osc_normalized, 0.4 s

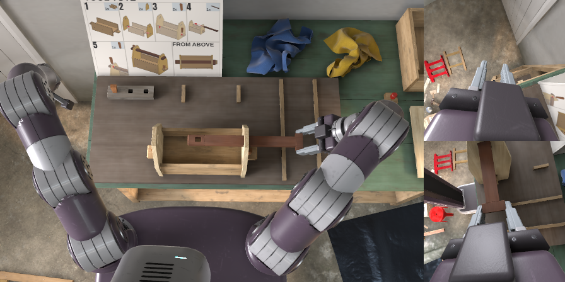R 355 -294 987, 1 64 -77, 100 -1 0, 47. L 481 481 991, 14 50 -85, 85 -50 -16, 34. Base. Camera -7 -58 2192, 29 1 -96, 1 -100 -1

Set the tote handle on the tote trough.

[-0.001, 0.353, -0.001, 0.000, 0.000, 0.000, 0.21, 0.000, 0.003, -0.001, 0.000, 0.000, 0.000, 0.28, 0.000, 0.000, 0.000]
